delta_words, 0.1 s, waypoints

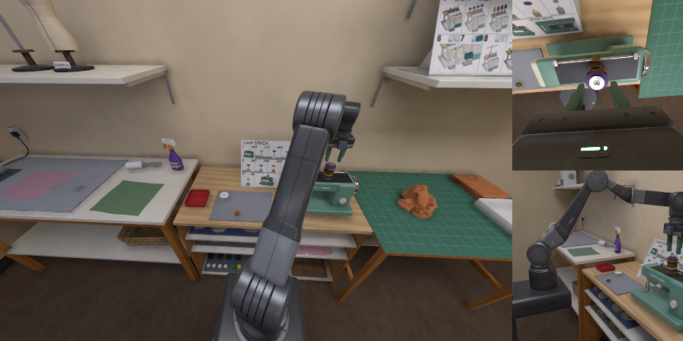R 363 455 671, 0 100 0, 100 0 -6, 48. Base. Camera 776, 0 62 79, 100 0 0

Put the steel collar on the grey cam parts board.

R right 0 ccw 1 B500500500
